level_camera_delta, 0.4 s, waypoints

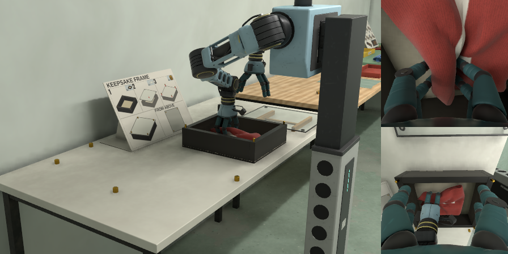R 269 446 1960, -5 100 -7, 82 0 -57, 112, tips 19 -66 131, 19 66 131, -19 66 131, -19 -66 131. L 155 614 1887, -1 100 -1, -68 -1 -74, 31, tips 19 24 133, 19 -23 133, -19 -23 133, -19 24 133. Base. Camera 1446, 0 30 96, 100 0 0

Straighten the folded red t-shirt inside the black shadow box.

R500500500t500501500i500500500m500500499r500500500 L503500502500500499581t500543497i500457498m500457498r500542498 B500500500
